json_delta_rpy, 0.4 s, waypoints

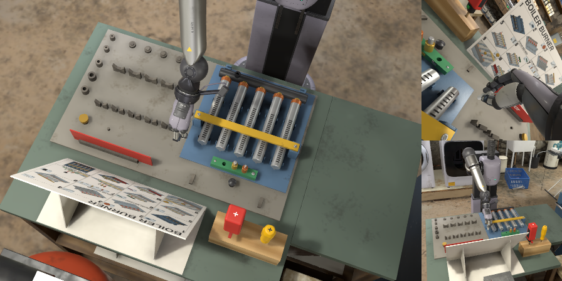R 569 -157 106, 0 -1 -100, 100 -5 0, 6, tips 13 29 104, 20 44 104, 5 51 105, -9 36 47. Base. Camera 1070 61 1344, -37 -11 -92, -33 94 3

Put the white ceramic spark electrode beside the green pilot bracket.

{"arm": {"position": {"x": 20.1, "y": 117.4, "z": -12.0}, "rotation": {"roll": 0.5, "pitch": 0.1, "yaw": 2.7}, "grip": 0.00, "thumb": {"thumb_x": 0.2, "thumb_y": 12.1, "thumb_z": -3.8}, "index": {"index_x": -0.6, "index_y": -3.4, "index_z": -1.6}, "middle": {"middle_x": -0.2, "middle_y": -8.2, "middle_z": -3.7}, "ring": {"ring_x": 0.0, "ring_y": -0.4, "ring_z": 0.2}}, "base": {"forward": 0.0, "left": 0.3, "turn_left": 0.0}}
